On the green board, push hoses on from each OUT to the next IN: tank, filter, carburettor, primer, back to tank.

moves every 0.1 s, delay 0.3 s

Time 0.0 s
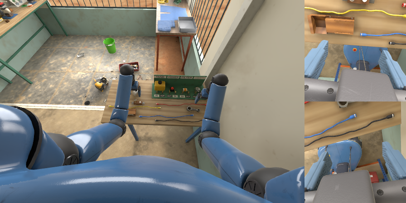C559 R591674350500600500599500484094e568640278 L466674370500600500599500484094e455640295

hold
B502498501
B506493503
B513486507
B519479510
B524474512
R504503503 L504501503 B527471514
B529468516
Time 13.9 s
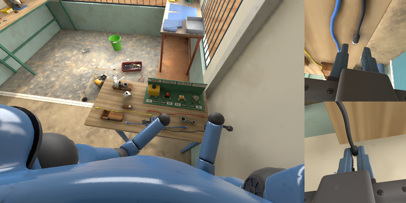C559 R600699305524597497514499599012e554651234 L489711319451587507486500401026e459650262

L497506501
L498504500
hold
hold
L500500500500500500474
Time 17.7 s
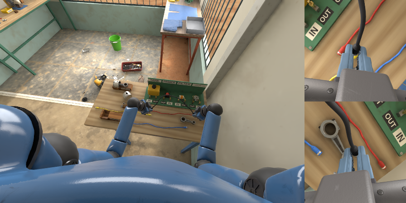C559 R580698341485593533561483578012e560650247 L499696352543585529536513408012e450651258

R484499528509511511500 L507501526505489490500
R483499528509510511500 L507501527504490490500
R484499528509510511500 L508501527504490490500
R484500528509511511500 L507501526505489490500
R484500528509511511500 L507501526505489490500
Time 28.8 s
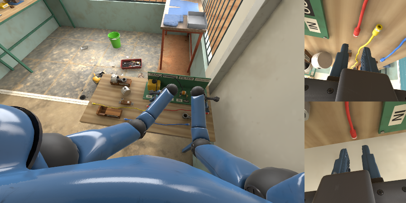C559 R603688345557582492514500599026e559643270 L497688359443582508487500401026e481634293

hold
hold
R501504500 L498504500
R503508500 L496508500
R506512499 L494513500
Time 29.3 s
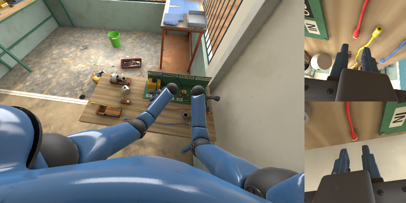C559 R603686345557582492514500599026e559644271 L497686360443582508487500401026e481635293

R508515498 L493516501
R508516498 L491516501
R508515499 L492515501500501500500
R507513499 L493513501
R506510499 L494510500
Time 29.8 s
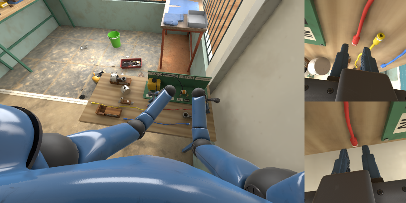C559 R606692344557582492514500599026e560644270 L494693360443582508487500401026e480636292

R504506500 L496506500
R502503500 L498503500
L499501500
hold
hold
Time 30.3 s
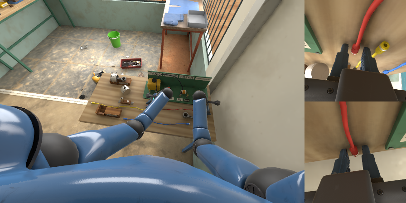C559 R609698344557582492514500599026e561644270 L491698360443582508486500401026e478637292

R500500500500499500474 L500500500500500500474
hold
R500500500500500500500
hold
hold
hold
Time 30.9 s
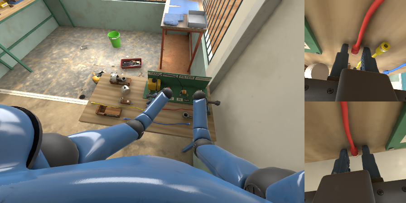C559 R609698344557582492513500599026e561644270 L491698360443582508486500401026e478637292

hold
hold
R500493501500500501500 L500494501500500498500
R499486503500500504500 L501486503499500496500
R499478506501500508500 L503478506499500493500
R499472509502500511500 L504472509499500489500
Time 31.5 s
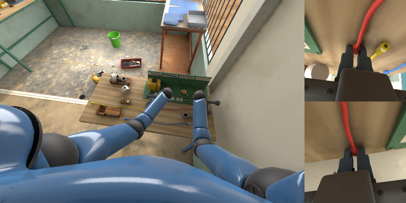C559 R609698344557582492513500599012e561644270 L491698360443582508486500401012e478637292

R499470509502500514500 L504470508498500486500
R498471508502500516500 L504471507498500484500
R498475505502501517500 L503475504500500482500
R497479502502500517500 L503479501501501482500
R496484500503500517500 L504485500500501482500
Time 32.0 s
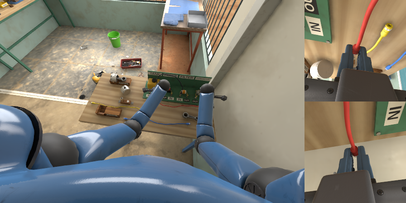C559 R608686348542591495513500599012e565642274 L493686364458591506486500401012e474637293

R497488501504501516500 L507487501500499482500
R498492502504502515500 L515488502500497484500
R498495504505505514500 L526489504501496486500
R498499506507508512500 L538489507502494487500
R498501508508510510500 L547489508503491488500
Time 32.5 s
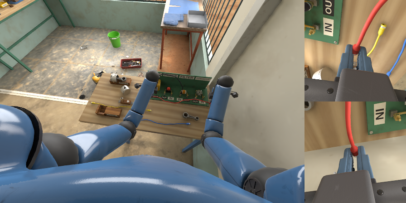C559 R607675349511599500514498599012e572639278 L496675365492599506486505401012e468640292

R498501509508512509500 L552489509504489489500
R499501509508513509500 L554491510504489489500
R499502509508514509500 L553493510504489488500
R499502510508514509500 L552495510505489488500
R499502510508513509500 L548496509505489489500
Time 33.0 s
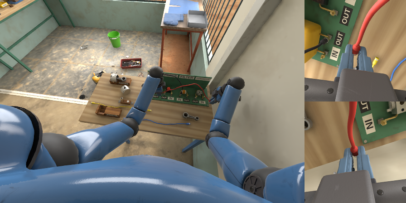C559 R606674353491599514531490594012e576638277 L517669368514598511502511401012e472637295

R498502509508513509500 L544497508504488489500
R498501509509514509500 L540499507504488488500
R498501510509514509500 L537500507505489488500
R499501510509513509500 L533501506505489489500
R499502509508513509500 L528503506505488489500
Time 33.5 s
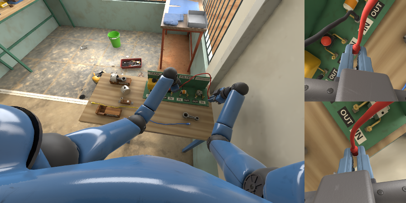C559 R605675358480593531554484582011e577640273 L543667373530593522524515404012e481632297

R498502510508514509500 L524505505505488489500
R498502510508514510500 L520506504505489489500
R499501510509513510500 L516507503505489488500
R499501509509513509500 L513508502505488488500
R498501509508514509500 L510510501504488489500
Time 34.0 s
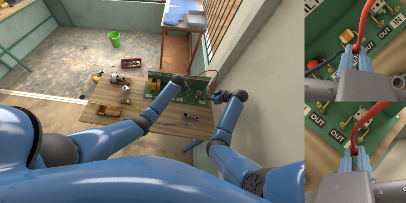C559 R604677364476581553579485560011e576643267 L563668377543581539551514415012e486632294

R498501510508514509500 L507512502504489489500
R498503509508513508500 L506514501504489490500
R499504508508512508500 L505516500504490491500
R499505506506509506500 L503515500503493492500
R499506504504506504500 L502514500502495494500
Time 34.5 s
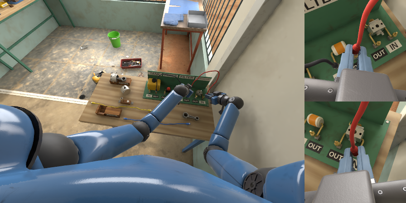C559 R604678370479567571594493535011e572646262 L570673378549567555571506429012e485635289

R499506502502503502500 L500511500501497497500
R500505501 L499507500
R500503500500500500500 L500503500
L500501500
hold
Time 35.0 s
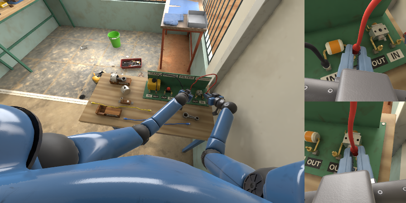C559 R603680373484558580598500520011e570647258 L572681378550558565579500439012e485636286

hold
R500501500 L500502500
R500504500 L500505499501500500500
R501507500 L500507499
R501508499 L500508500
R500507499 L500507500
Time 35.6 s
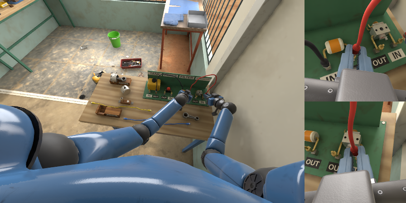C559 R603682373484557580598500519011e570647259 L572683378549558565580500439012e485636286

R499507500 L499506500
R500507500 L500506500
hold
hold
R500507500 L499510500498500501500
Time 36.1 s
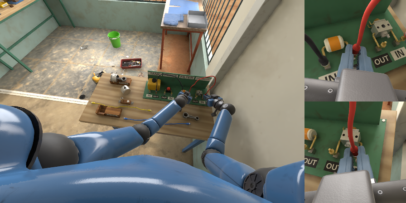C559 R604685373484557581598499519011e570647259 L573686379550556566580500439012e486636287

R500510500498500500500 L499514499
R500514500 L499518499497500502500
R500518499496500500500 L499521499496500504500
R500521499 L499523499
R500523499495500500500 L498524499
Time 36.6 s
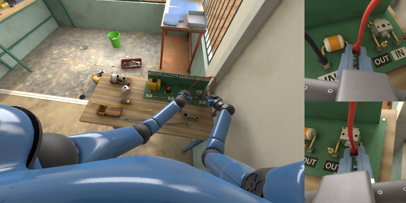C559 R604686374484556581598499519011e571647260 L573686379550556566580500439012e487636288

R500523499494500500500
hold
R500521499
hold
hold
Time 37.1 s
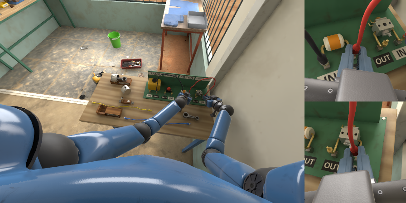C559 R605687375485556582598499519012e572647261 L574688380550556566580500439012e488635290

R500516499 L499515499
R500510499496500500500 L499510499496500503500
R500504500497500501500 L499504499497500502500
R500499500498500501500 L499499500499500501500
R500497500 L500497500
hold
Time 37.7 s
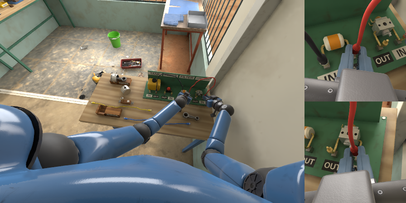C559 R604687374485556581598499519011e571647259 L573687379550557566580500439012e487635288

hold
hold
hold
R500497500501500499515 L500497499501500499514
hold
R500497500501500500500
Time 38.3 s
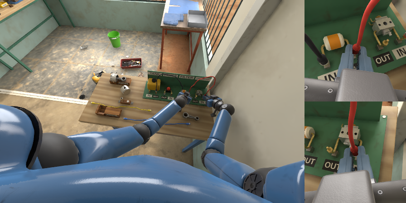C559 R603687373484558580598501519011e570647258 L572687378549558565580500439012e486636286

L499499499500500500500
hold
hold
R500500498 L499500499
R500497495 L497497496
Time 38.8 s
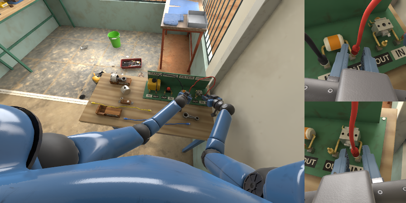C559 R604686373485557580598500519026e570647259 L572686378549557565580500439026e486636287

R499494491 L491494493
R495492488499499499500 L482492490499500501500
R488493487498498498500 L472490491499501503500
R481494489497497497500 L462490493499503505500
R474496492496496496500 L454492495498503506500
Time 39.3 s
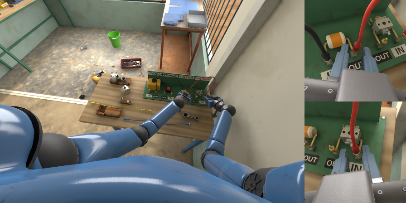C559 R603684370484558580598500519026e569648257 L569685376549558565580500439026e483638284

R469497494496496495500 L449493496497503506500
R467499494496495495500 L447494497497504506500
R467499494495495495500 L446495498497504507500
R467499494495495496500 L446496498497504507500
R467499495496495496500 L446496498497504507500
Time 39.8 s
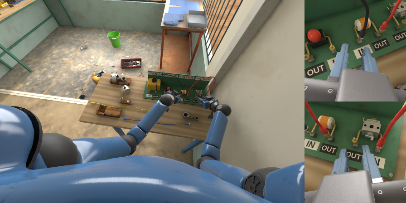C559 R590682365484564575596494526026e563650251 L545680373547565560576505435026e469646276

R467500495495495495500 L445496498497503508500
R467499494495495495500 L445497498497503508500
R467499494495495495500 L445498498497504508500
R467500494495495495500 L445498498497504508500
R467500494495495495500 L445498498497504508500
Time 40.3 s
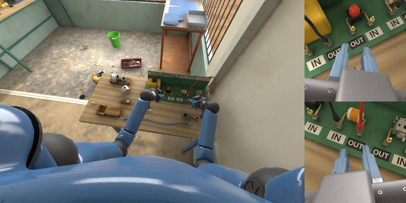C559 R573681363483572568593489535026e559650248 L518677372542573553570511430026e458649270

R467500494495495495500 L445498498496504508500
R467500495495494495500 L445498498496504509500
R467499495495494494500 L444498499496504509500
R467499494494494494500 L444498499496504509500
R466500494494494494500 L444498498496504509500
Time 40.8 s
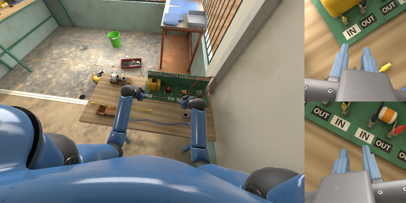C559 R553681359485580558587483546026e556651247 L485676370534583545561517423026e452650268

R466500494494494494500 L444499498496505510500
R466500494493494494500 L443499499496505511500
R466500495493493493500 L443500498496505511500
R466501494493492492500 L443500498495506511500
R466501494492492492500 L443500498495506512500
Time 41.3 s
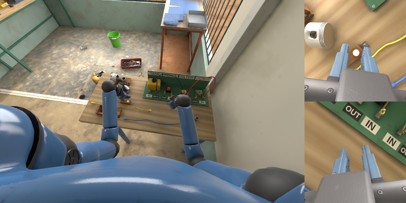C559 R534681356490588547579479557026e553650252 L454674369523590536550521416026e447649272

R466501494491492492500 L443501498494506513500
R467501494491491491500 L445502497494507514500
R469501495491490490500 L448502498494508515500
R472501495490490490500 L452502498494508516500
R475501495490490490500 L457503498494508516500
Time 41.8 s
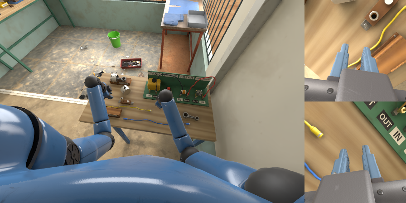C559 R515682353498595532566477572026e545647262 L422675368506596526534522409026e441647280

R478502496490490490500 L463505498494508516500
R481502497490490490500 L469505499494508516500
R484502497490490489500 L475506499494508515500
R487502497490490489500 L480507499494508515500
R490503498490491490500 L483509499494508516500
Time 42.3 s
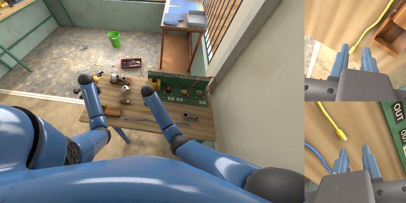C559 R502683351511598516548481586026e534640273 L400677367484597517515519403026e436644286

R492503499490491490500 L486510499494508516500
R494503499491491490500 L490511499494508514500
R495503499492491491500 L493512500495507513500
R496503499493493493500 L494510500496506511500
R498502499495495495500 L497508500497504507500
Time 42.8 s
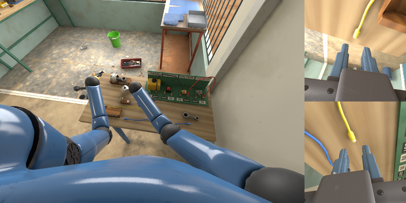C559 R495685350530595500528491596026e522630284 L389681367458590510495509401026e438644286

R499501499497497497500 L498505499498502504500
hold
hold
L501499500
hold
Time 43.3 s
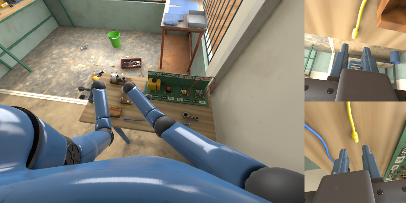C559 R493686350542590493515500599026e515621290 L386687367443582508484499401026e440645285

hold
R501503500 L499503501
R503508500 L497507501
R505513500 L495512502
R507516501 L493515502501501500500
R507517500 L492516502
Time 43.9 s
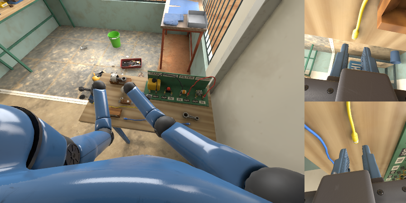C559 R493687350542590493516500599026e515621290 L385687367443582509484500401026e440645285

R507516500501500501500 L493515502
R506513500 L494512502
R504510499 L495509501
R503507499 L496506500
R502504500 L497503500
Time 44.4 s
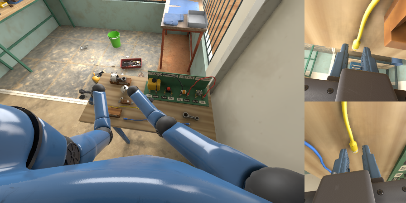C559 R497696350541591494516500599026e517622290 L382696368444582510484500401026e438644286

R501502500 L499501500
hold
hold
R500499499500500500473 L500500500500500501474
hold
R500500500
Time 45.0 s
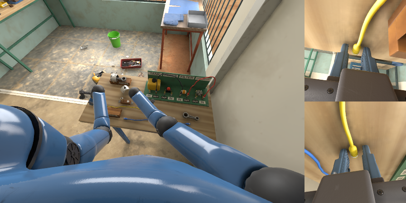C559 R498699350541591494516500599026e517622290 L380698369444582510484500401026e437644287

hold
hold
hold
hold
hold
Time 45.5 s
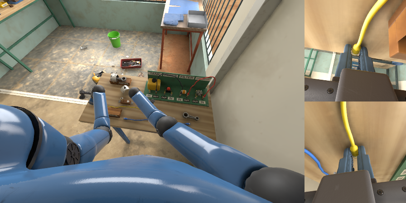C559 R498699350541591494516500599012e517622290 L380698369443581510484500401013e438644287

R500493499500500501500 L501493499500500498500
R499486500500500504500 L502485499499500496500
R498478500501500508500 L502477499499500492500
R497471500502500511500 L502471500498500488500
R497469500502500514500 L503469500497500485500
R498470500502500517500 L503470499497500483500
